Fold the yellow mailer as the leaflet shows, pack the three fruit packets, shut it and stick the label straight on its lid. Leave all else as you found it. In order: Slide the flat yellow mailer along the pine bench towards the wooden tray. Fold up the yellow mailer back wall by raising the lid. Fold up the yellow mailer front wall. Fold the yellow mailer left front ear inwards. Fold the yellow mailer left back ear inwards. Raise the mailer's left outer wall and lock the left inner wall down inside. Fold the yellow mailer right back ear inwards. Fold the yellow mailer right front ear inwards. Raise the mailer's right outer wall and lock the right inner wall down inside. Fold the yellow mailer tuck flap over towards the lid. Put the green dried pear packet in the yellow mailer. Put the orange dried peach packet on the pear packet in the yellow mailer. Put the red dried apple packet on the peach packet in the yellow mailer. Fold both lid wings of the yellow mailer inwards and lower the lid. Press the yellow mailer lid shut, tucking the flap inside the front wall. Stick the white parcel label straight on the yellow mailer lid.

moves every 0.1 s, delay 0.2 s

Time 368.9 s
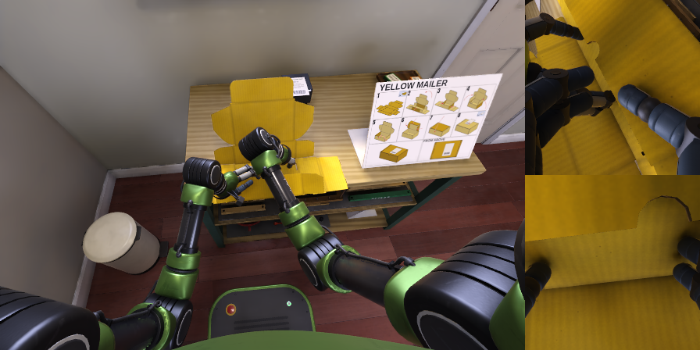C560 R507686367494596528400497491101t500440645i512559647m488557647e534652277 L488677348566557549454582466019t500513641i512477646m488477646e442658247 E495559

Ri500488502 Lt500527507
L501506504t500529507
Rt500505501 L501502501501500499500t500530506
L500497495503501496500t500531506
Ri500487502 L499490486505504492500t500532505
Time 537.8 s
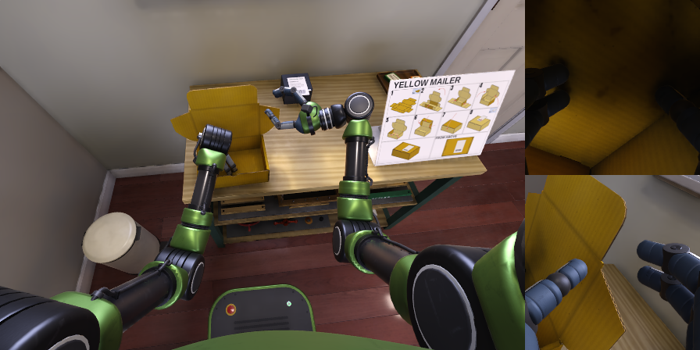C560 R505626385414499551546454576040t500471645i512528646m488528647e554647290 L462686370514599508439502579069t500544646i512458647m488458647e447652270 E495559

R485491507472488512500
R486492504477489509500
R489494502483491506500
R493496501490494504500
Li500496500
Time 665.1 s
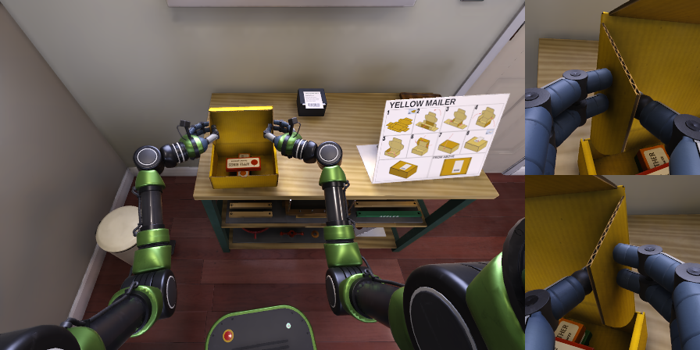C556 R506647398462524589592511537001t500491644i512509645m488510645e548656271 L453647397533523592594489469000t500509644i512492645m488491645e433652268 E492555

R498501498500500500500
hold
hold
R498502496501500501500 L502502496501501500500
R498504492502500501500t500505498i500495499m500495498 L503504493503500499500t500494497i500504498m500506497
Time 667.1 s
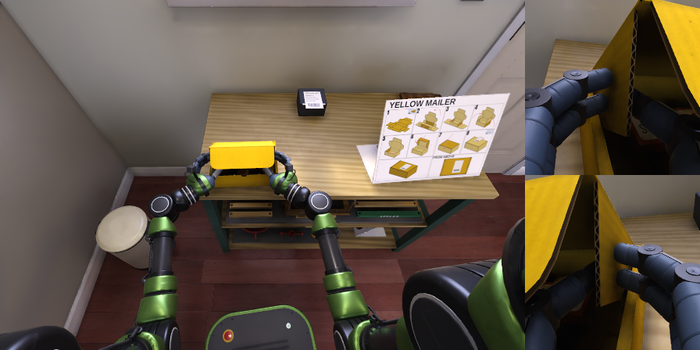C556 R506666380474505596596507526000t500492644i512509645m488509645e550659245 L453666379522504597597493478000t500509644i512492645m488491645e438659243 E492555

hold
Rt500504498i500495499
Li500504499m500507498
Rt500502499i500498499m500498499 Lt500496498
Rt500500501i500500499m500501500
Rt500499500i500502500m500502500
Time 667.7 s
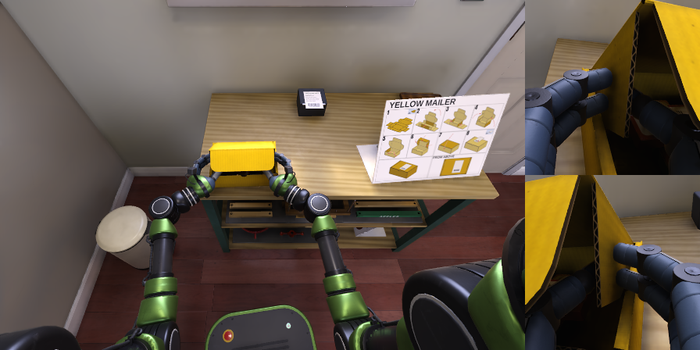C556 R506667379475504597597507525001t500491644i512509645m488509645e550659245 L453666378522504597597493478000t500509644i512492645m488491646e438659243 E492555

Rt500497500i500503500m500503500 Lt500495498i500503499
Rt500496500i500504500m500503500
Rt500491500i500509500m500508500
Rt500483500i500519500m500518500
Rt500476501i500524501m500529500
Rt500473501i500527501m500532499
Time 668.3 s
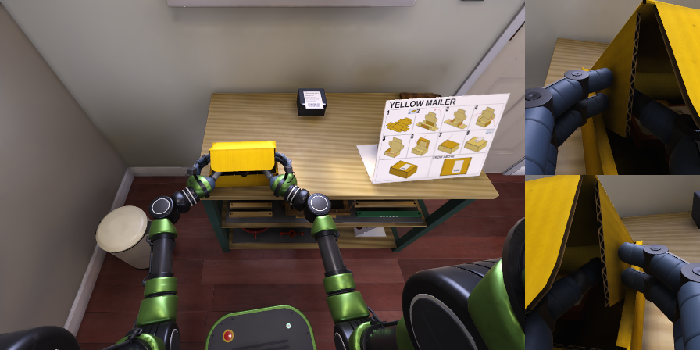C556 R506667379475504597597507525016t500484645i512516645m488517646e550659245 L453666378522504597597493478000t500509644i512492645m488491646e438659243 E492555

Rt500473501i500526501m500526500
Rt500481500i500517500m500514500
R500499499t500490499
hold
hold
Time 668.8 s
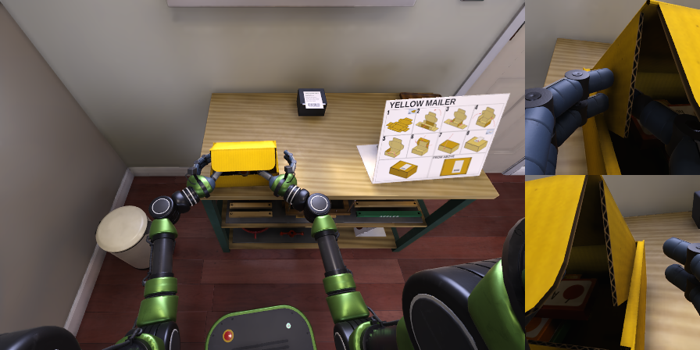C556 R506667379475504597597507525087t500448646i512551647m488553646e550659245 L454666378522504597597493478000t500509644i512493645m488491646e438659243 E492555

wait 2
R501499499
R502499497
R507499493
R512499486
R518499480
R523499475
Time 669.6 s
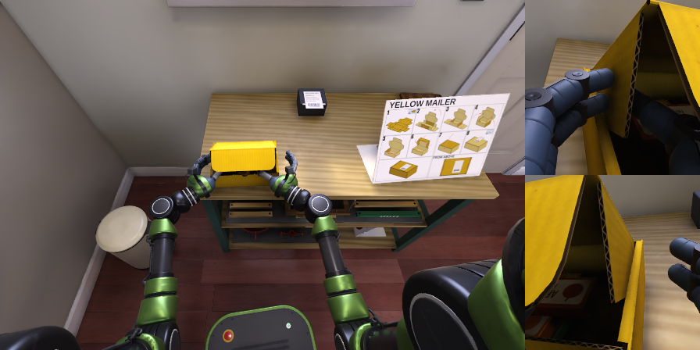C556 R508667378475504597597507525090t500446645i512553647m488553646e550659243 L454666378522504597597493478000t500509644i512493645m488491646e438659243 E492555

R529500475
R534500477
R538498483502500498500
R540496492505500495500
R536493504510500490500
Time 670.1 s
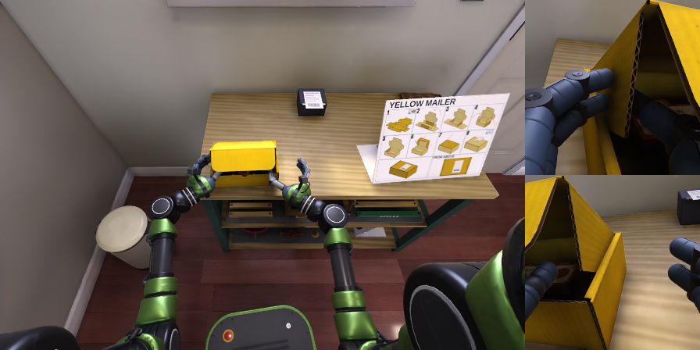C556 R519666369474504597597507525090t500446645i512553647m488553646e549658233 L453666378522504597597493478000t500509644i512493645m488491646e438659243 E492555

R529490516516500484500
R520488524521500479500
R514487529525500475500
R508488529526499472500
R504490529527497471500
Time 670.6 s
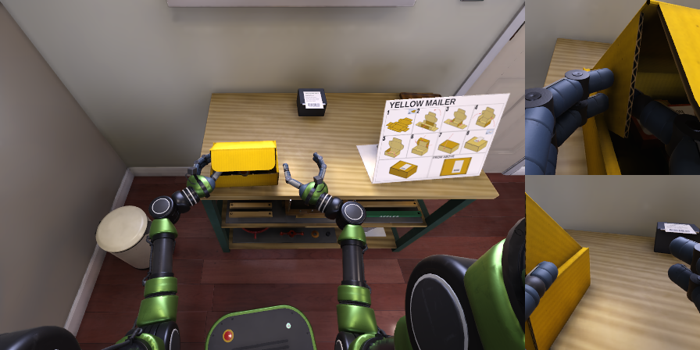C556 R531663374473489596595480524090t500446645i512553647m488553646e548659240 L453666378522504597597493478000t500509644i512493645m488491646e438659243 E492555

R500493527526496470500
R497496526526495470500 Li500502500m500507497
R495498524525494470500
R493500522525492470500
R492501521525491470500
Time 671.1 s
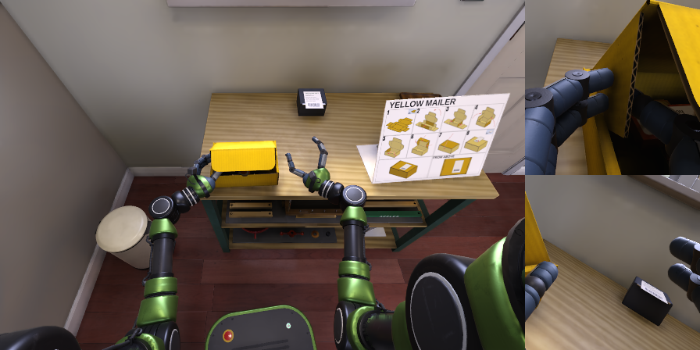C556 R531660385459469586576437513090t500446645i512553647m488553646e551659255 L453666378522504597597493478000t500509644i512493646m488491646e438659243 E492555

R492502520525491470500
R492502520524491471500
R493502519524490471500
R493501519524489471500
R493501518525488471500
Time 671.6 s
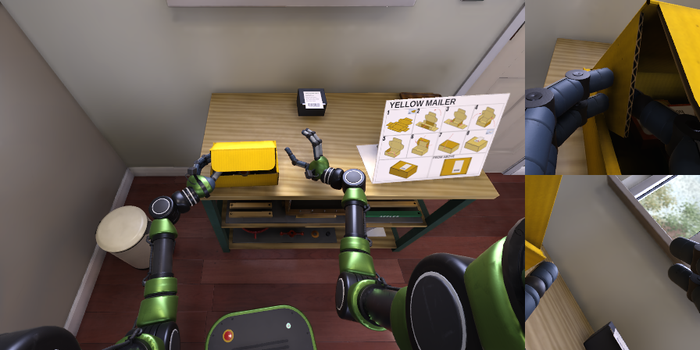C556 R527660393435464567544410494090t500446645i512553647m488553646e554656271 L453666378522504597597493478000t500509644i512493646m488491646e438659243 E492555

R492501518525487471500
R491501517524486472500
R489501515524485472500
R487502514523484472500
R486503512523483473500
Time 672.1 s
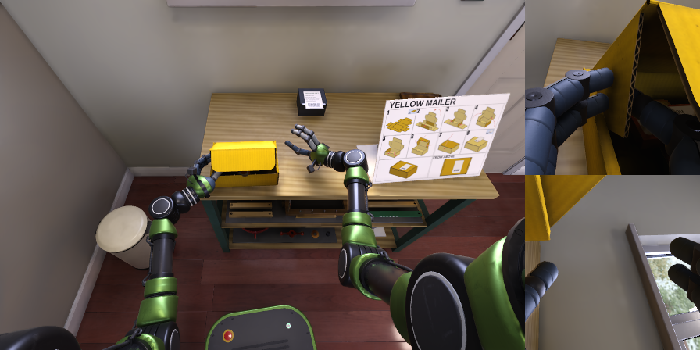C556 R523661400413475542510406466090t500446645i512553647m488553646e557651286 L453666378522504597597493478000t500509644i512493646m488491646e438659242 E492555

R486504511522483474500
R487504509519484478500
R490503507515488482500
R493502504509492488500
hold
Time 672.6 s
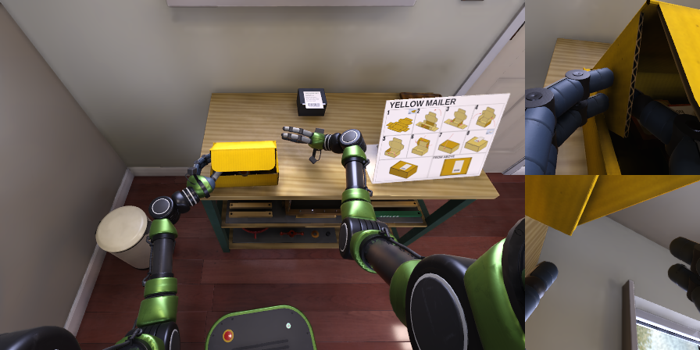C556 R517664404401500516490421439090t500446645i512553647m488553646e557643299 L453666378522504597597493478000t500509644i512493646m488491646e438659242 E492555

R498500500502498497500
hold
R500499499
hold
R499499499
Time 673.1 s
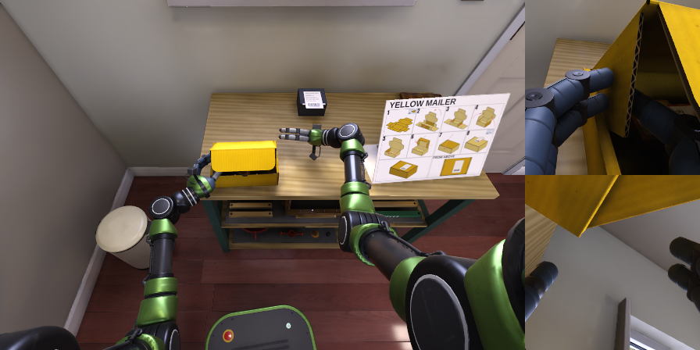C556 R517664405401504513489423437090t500446645i512553647m488553646e557642301 L453666378522504597597493478000t500509644i512493646m488491646e438659242 E492555

R496499497
R490500495499501501500
R482501493499502501500
R475502493498503501500
R472503493
R473504493
R479506493499500500500
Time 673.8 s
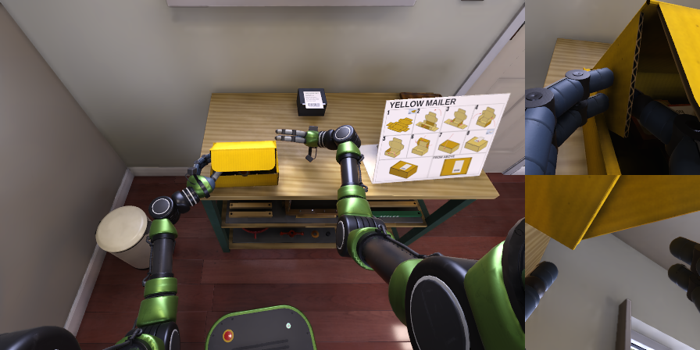C556 R511665403401503515488422438090t500446645i512553647m488553646e554645297 L453666378522504597597493478000t500509644i512493646m488491646e438659242 E492555

R486507493
R493507493
R497506493
R499504495
hold
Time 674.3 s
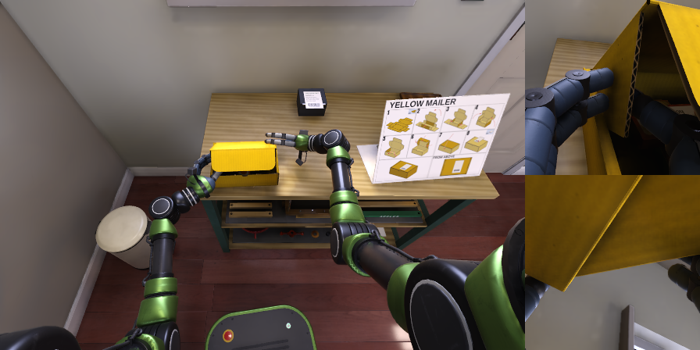C556 R504668401401503516488421439090t500446645i512553647m488553646e552646295 L453666378522504597597493478000t500509644i512493646m488491646e438659242 E492555

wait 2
R500500499i500497500
hold
Ri500496501 Lt500497499i500501499m500504498
Ri500496501 Lt500499500i500501500m500501500
Lt500502500i500498500m500498500
Ri500496501 Lt500503500i500497500m500497500
Ri500496501 Lt500504500i500496500m500496500
Ri500496501 Lt500508500i500491500m500492500
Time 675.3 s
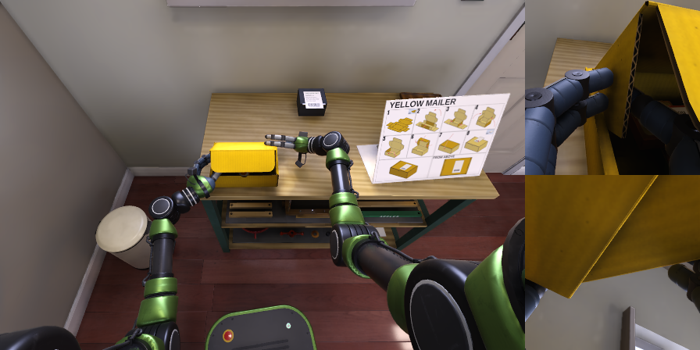C556 R504668400401503515488421440090t500446645i512554646m488553646e552647295 L453666378522504597597493478003t500510645i512492646m488490646e438659242 E492555

Lt500516501i500483501m500484501
Lt500523501i500476501m500478501
Ri500496500 Lt500527500i500473500m500474500
Lt500528500i500472500m500472500
Lt500528500i500472500m500472500
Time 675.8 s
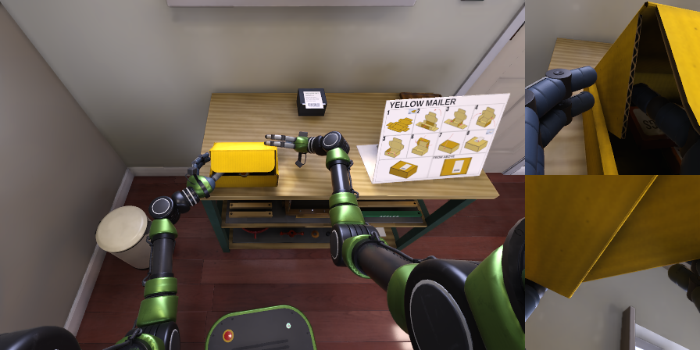C556 R504668400401503515488421440090t500446645i512553647m488553646e552647295 L454666378522504597597493478043t500531646i512471647m488471647e438659242 E492555

Lt500526500i500476500m500472499
Lt500520500i500480500m500480500
Ri500498500 Lt500514499i500486500m500486499
Li500491499
hold
